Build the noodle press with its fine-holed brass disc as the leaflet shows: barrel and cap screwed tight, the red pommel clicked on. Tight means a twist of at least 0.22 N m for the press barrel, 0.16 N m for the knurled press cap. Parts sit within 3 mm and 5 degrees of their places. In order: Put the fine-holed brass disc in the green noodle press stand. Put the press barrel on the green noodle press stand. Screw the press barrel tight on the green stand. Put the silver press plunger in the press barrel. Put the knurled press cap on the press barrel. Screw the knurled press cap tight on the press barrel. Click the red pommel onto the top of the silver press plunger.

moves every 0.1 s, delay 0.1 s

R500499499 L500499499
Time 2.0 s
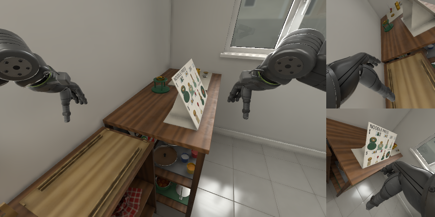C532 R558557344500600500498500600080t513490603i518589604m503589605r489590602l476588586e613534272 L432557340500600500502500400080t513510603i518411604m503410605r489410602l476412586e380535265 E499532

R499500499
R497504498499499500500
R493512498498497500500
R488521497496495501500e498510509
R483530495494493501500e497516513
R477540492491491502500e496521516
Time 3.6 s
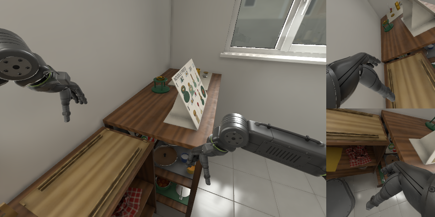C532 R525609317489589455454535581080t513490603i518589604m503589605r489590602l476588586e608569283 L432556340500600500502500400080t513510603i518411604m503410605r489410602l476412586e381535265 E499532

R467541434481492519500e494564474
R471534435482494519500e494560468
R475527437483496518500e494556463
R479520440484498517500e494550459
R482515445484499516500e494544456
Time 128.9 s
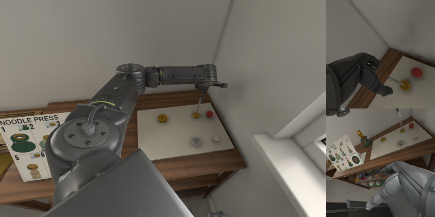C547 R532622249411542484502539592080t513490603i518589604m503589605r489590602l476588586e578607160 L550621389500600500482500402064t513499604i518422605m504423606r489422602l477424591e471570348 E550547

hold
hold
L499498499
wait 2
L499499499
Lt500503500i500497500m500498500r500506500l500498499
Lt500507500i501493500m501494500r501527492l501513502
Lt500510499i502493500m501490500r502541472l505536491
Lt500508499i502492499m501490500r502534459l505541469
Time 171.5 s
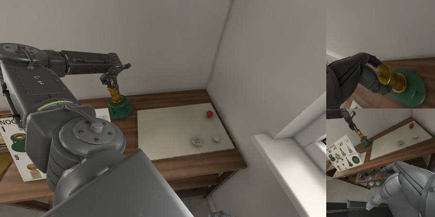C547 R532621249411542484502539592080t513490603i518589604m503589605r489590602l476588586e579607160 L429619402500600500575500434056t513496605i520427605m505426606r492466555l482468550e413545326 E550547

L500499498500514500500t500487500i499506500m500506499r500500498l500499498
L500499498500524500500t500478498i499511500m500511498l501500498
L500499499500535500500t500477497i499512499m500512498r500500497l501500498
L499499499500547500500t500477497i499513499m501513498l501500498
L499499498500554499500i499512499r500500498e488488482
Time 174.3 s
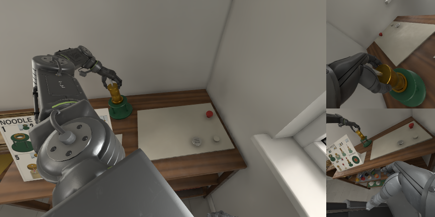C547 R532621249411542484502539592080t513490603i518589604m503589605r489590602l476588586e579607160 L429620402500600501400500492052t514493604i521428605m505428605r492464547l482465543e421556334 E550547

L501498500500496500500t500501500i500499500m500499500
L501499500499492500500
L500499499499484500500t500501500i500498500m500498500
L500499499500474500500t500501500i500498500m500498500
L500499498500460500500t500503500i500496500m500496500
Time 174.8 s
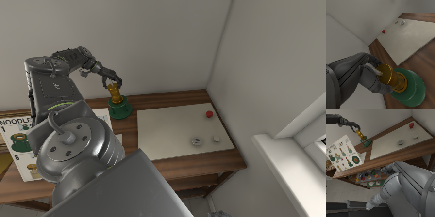C547 R532621249411542484502539592080t513490603i518589604m503589605r489590602l476588586e579607160 L429620402499600500402499480057t514496604i521426605m505426605r492464547l482465543e419556332 E550547

L500498498501447500500t499506500i499495500m500494500r500500503l500501503
L500496498501438500500m500496500r500501503
L500495498502435500500t499502500r500502506l500502505
L501495499503441499500r500500503l500500503
L503496499503448498500r500500503l500500502
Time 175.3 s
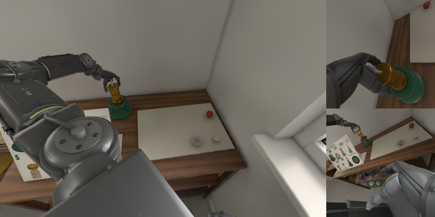C547 R533621249411542484502539592080t513490603i518589604m503589605r489590602l476588586e579607160 L428620402497600497444496417068t513502604i520421605m505421605r492466552l482467547e406551318 E550547

L505498499503454498500t500499500l500500501e512459507
L505499498501454498500r500501503l501501502e511476509
L505499499501452499500e508493509
L502498500502446500500e507505511
L500497501503440501500
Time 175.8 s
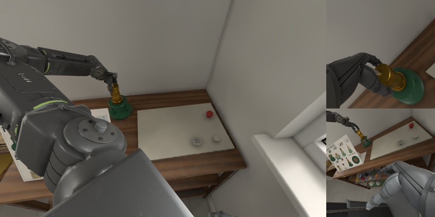C547 R532621249411542484502539592080t513490603i518589604m503589605r489590602l476588586e579607160 L430620402500600497509497400067t513500605i520421605m505421605r492466555l482467550e408537318 E550547

L499497501503440501500
L499497500502446501500
L500498499501459501500
L500499498500475501500
L500499498
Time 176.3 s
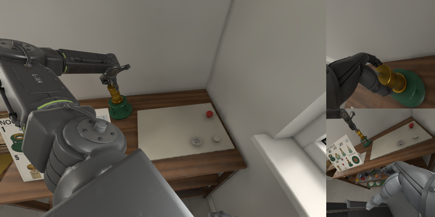C547 R532621249411542484502539592080t513490603i518589604m503589605r489590602l476588586e579607160 L429619402501600500572499431067t513500605i520421605m505421605r492466556l482467550e412543325 E550547

hold
hold
hold
L499500499t500498500i500502500m500502500
L499500499500501500500t500495500i500505500m500505500
hold
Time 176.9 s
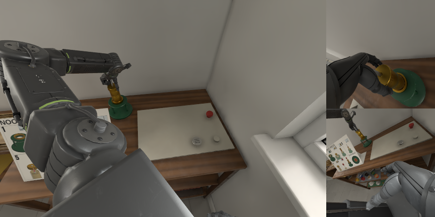C547 R532621249411542484502539592080t513490603i518589604m503589605r489590602l476588586e579607160 L429619402500600499577499436064t513499605i520422605m505422605r492466556l482467550e414544327 E550547

L499499498500502500500t500495500i500505500m500505500
L499499498500503500500t500495500i500505500m500505500
L500499498500505500500t499500500i500505500m500505500
L500498498501509500500t499496500i500501500m500502500
L500498498501515500500t500487500i499505500m500505499r500500498l500500499
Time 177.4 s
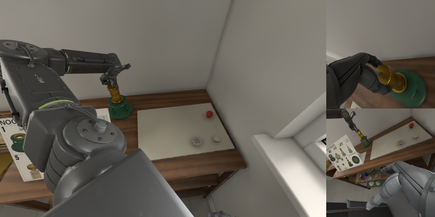C547 R532621249411542484502539592080t513490603i518589604m503589605r489590602l476588586e579607160 L429620402500600499574499432055t513496605i520428605m505427605r492466556l482467550e413544326 E550547

L500498498500524500500t501477498i499509500m500509499l500500498
L500499498500535500500t501476497i499511499m500510498r500500497
L499499499500546500500t500476497i499512499m500512498l501500498e487488481
L499499498500554499500r500500498l501500498
L499499498500554499500r500500498
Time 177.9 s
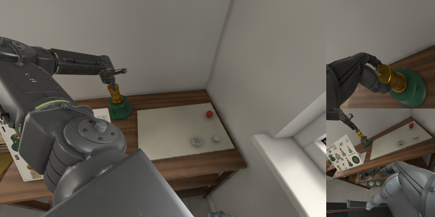C547 R532621249411542484502539592080t513490603i518589604m503589605r489590602l476588586e579607160 L429620402499600499538499408052t514493605i520429605m505428605r492467552l483467547e410540322 E550547

L499499498501550499500r500500498l500500498
L498498499502546500500
L498498500502544500500i499513499r499500498l500500498
L498499500501544500500
L499499500501547499500
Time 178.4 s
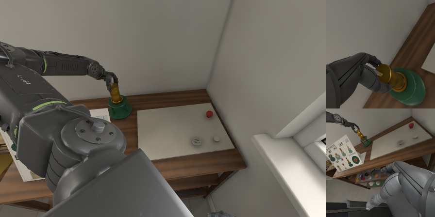C547 R532622249411542484502539592080t513490603i518589604m503589605r489590602l476588586e579607160 L429620402499600499477498403052t514493605i520428605m505428605r492467550l482467545e407539317 E550547

L500499499500554499500t497477496i499513499r500499499l500499499
L500499499500559498500
L500500499500562498500
L500499500500560498500
L501498500501551499500t497479497r500499499l500499499
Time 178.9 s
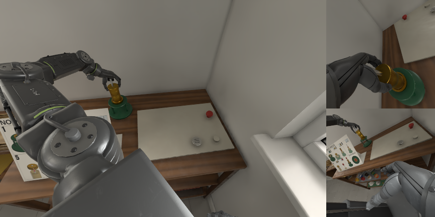C547 R532621249411543484502538592080t513490603i518589604m503589605r489590602l476588586e579607160 L429620402498600499418498443052t515492605i520427605m505427605r492466548l482466544e408554322 E550547

L501498500501538499500
L500498500501523500500
L500498500
hold
Lt498478497m500513498r500499499
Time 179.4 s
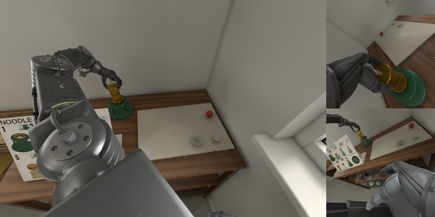C547 R532621249411542484502539592080t513490603i518589604m503589605r489590602l476588586e579607160 L429620402500600501400500491052t514492605i520428605m505427605r492465547l482465543e420556334 E550547

hold
L500499499
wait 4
Lt499489499i499506500m500506499
L500498500500499500500t500499500i500500501m500501500
L500498500500496500500t500501500i500499500m500499500
L500499500500492500500t500501500i500499500m500499500
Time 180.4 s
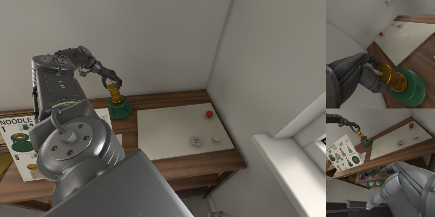C547 R532621249411542484502539592080t513490603i518589604m503589605r489590602l476588586e579607160 L429620402499600501400499491054t514494605i521427606m505426605r492464547l482465543e421556334 E550547

L500499499500484500500t499502500i500498500m500498500
L500499498500475500500t499502500i500498500m500497500
L500499498500460500500t499506500i499494500m500494500r500500502l500500502
L500498498500447500500i499496500m500497500r500501503l500501502
L500497498501438500500r500502506l500502505
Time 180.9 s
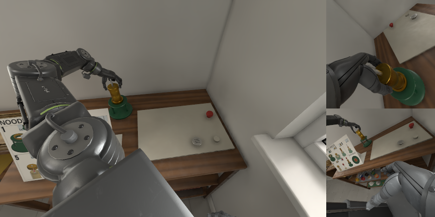C547 R532621249411542484502539592080t513490603i518589604m503589605r489590602l476588586e579607160 L429621402498600499406498465062t513497605i521423606m505422605r492464547l482465543e413556326 E550547

L500495499502436499500t500501500r500500504l500501503
L501495499503441499500r500500502
L503495499503449498500r500500502l501500501
L505497499502455499500
L505499498501457498500l500500501e514470510
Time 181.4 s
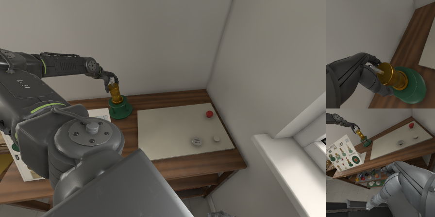C547 R533621249411542484502539592080t513490603i518589604m503589605r489590602l476588586e579607160 L428620402498600498464498407067t513501605i520421606m505421605r492466553l482467547e406543317 E550547

L505500498501455499500r500500502l500500501e509490509
L502499500502451499500l500500501
L500498501503444500500l500500501
L499497501503440501500l500500501
L499497501502444502500
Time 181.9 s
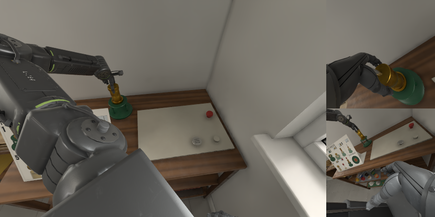C547 R532621249411543484502539592080t513490603i518589604m503589605r489590602l476588586e579607160 L429620402501600498536498407067t513501605i520421606m505421605r492466555l482467549e410537321 E550547

L500497500501454502500
L500498499501471501500
L500499498500485501500
hold
hold
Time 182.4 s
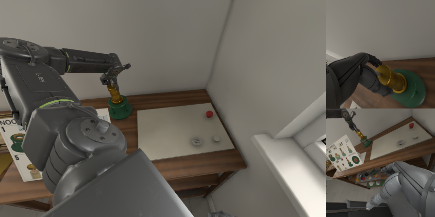C547 R532622249411542484502539592080t513490603i518589604m503589605r489590602l476588586e579607160 L429620402500600500575500434067t513501605i520421606m505421605r492466555l482467550e414543326 E550547

hold
Li500499500
Lt500496500i500504500m500505500
L500499498500501500500i500504500
Lt500496500m500505500
L499499498500502500500t500496500i500504500m500505500
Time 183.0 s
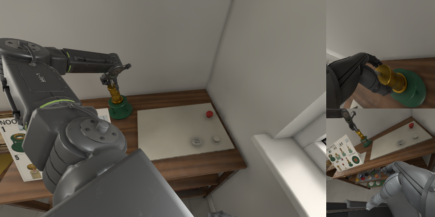C547 R532622249411542484502539592080t513490603i518589604m503589605r489590602l476588586e579607160 L429620402500600499576500435060t513498605i520424606m505425605r492466555l482467550e414543327 E550547

L500499498500503500500t500496500m500505500
L500499498500505500500t499496500i500504500m500499500
L500499498500509500500t499501500i500504500m500499500
L500499498500514499500t499500500i500499500m500501500
L500499499500524499500t500491500i500503500m500506499r500500499
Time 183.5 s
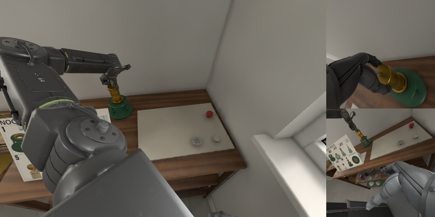C547 R532621249411542484502539592080t513490603i518589604m503589605r489590602l476588586e579607160 L429620402499600499571500430056t513496605i520427606m505426605r492466555l482467550e413542326 E550547

L500499499500535499500t501481499i500507500m500510499r500500497l500500498
L500499498500547500500t501476497i499511499m500512498l501500498
L499499498500554500500
L499499498501553499500t501476496i499511499m500513498r500500498l501500498
L499498498501548499500t501477497r500500498e496492492
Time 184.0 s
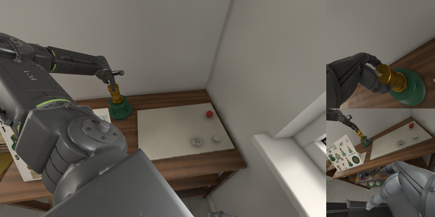C547 R532622249411542484502539592080t513490603i518589604m503589605r489590602l476588586e579607160 L429620402499600498522498403052t514493605i520428605m505428605r492466553l483467548e410537321 E550547

L498498499502543500500r499500498l500500498
L498498500502542500500t500478497r499500498l500500498
L499498500501543500500
L500499500501546499500t498477497r500499498l500499498
L501499499500552498500
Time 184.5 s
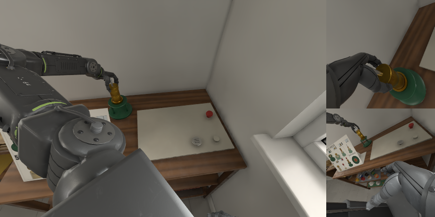C547 R532621249411542484502539592080t513490603i518589604m503589605r489590602l476588586e579607160 L428620402498600499462498408052t516493605i520428605m505428605r491466550l482467545e406540317 E550547

Re500500499 L501499499500558498500e510543516
L501499499500562498500t496478497r500499498l500499499
L501499499500562498500
L501498500501553498500
L500498500501541499500
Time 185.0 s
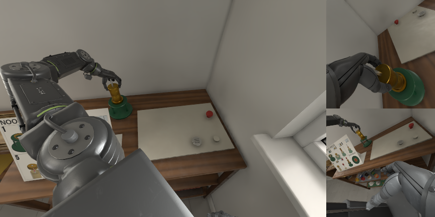C547 R532621249411543484502538592080t513490603i518589604m503589605r489590602l476588586e579607160 L429620402499600499407499463052t513492605i520428605m505427605r492464547l482465543e411556324 E550547

L500498500501526499500
hold
L501498500
hold
hold
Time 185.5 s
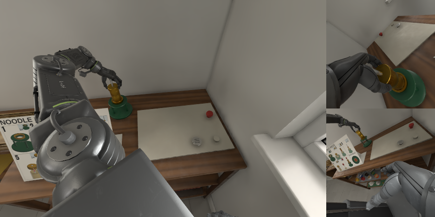C547 R532621249411542484502539592080t513490603i518589604m503589605r489590602l476588586e579607160 L429620402500600501400500492052t514493605i520428605m505428605r492464547l482465543e421556334 E550547

hold
L500499499
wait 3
Lt499486499i499507500m500508499
L501498500500499500500t500498500i500501500m500501500
L501498500500496500500t500501500i500499500m500499500
L501498499500492500500t500501500i500498500m500499500
L501499499500484500500t499501500i500498500m500498500
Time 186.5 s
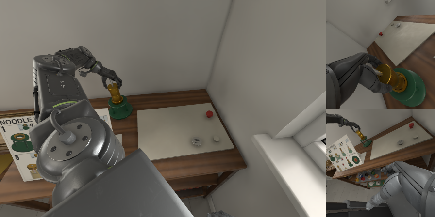C547 R532621249411542484502539592080t513490603i518589604m503589605r489590602l476588586e579607160 L429620402499600501400499491054t514494605i521427605m505427605r492464547l482465543e421556334 E550547

L500499498500474500500t499502500i500498500m500497500
L500499498500460500500t499506500i500495500m500495500r500500501l500501502
L500498498500447500500r500501503l500501503
L500497498501438500500t499503500i499497500r500503504l501502503
L500495498502435500500r500501505l501501504
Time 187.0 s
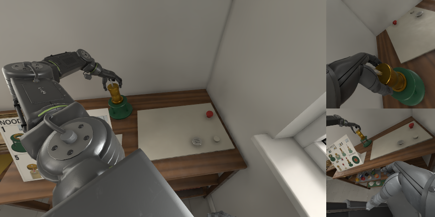C547 R533621249411542484502539592080t513490603i518589604m503589605r489590602l476588586e579607160 L429621402498600498413497451066t513501605i521422605m505422605r492465548l482466544e410555323 E550547

L501495499503441499500t500499500l500500503
L503495499503448498500r500499503l500500503
L505497499503454498500r500500502e512459507
L505499498502455498500r500500502e510475507
L504500499501453499500l500500501
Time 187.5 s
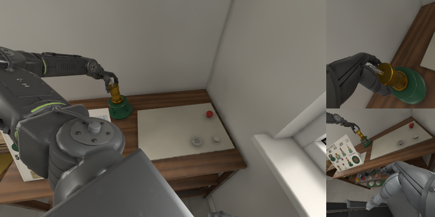C547 R533621249411542484502539592080t513490603i518589604m503589605r489590602l476588586e579607160 L428620402498600498470498405067t513500605i520421605m505421605r492466554l482467549e407540317 E550547

L502499500502448500500
L500498501502441501500
L499497501503440501500
L499497501502446501500
L500497499501458501500
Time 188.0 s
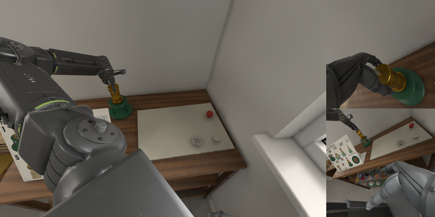C547 R532621249411543484502539592080t513490603i518589604m503589605r489590602l476588586e579607160 L430620402500600498539498408067t513500605i520421605m505421605r492466555l482467550e410540322 E550547

L500498498500474501500
L500499497500487501500
L499499498
hold
hold
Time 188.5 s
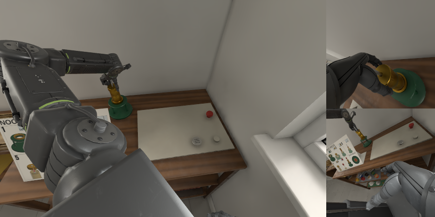C547 R532621249411542484502539592080t513490603i518589604m503589605r489590602l476588586e579607160 L429620402500600500576500435067t513500605i520421605m505421605r492466555l482467550e413544326 E550547

Li500502500m500501500
L500499499t500496500i500505500m500505500
L500499499500501500500i500505500
L500499499500502500500i500505500m500505500
L499499499500503500500t500496500i500505500m500505500
L499499499500505500500i500505500m500505500
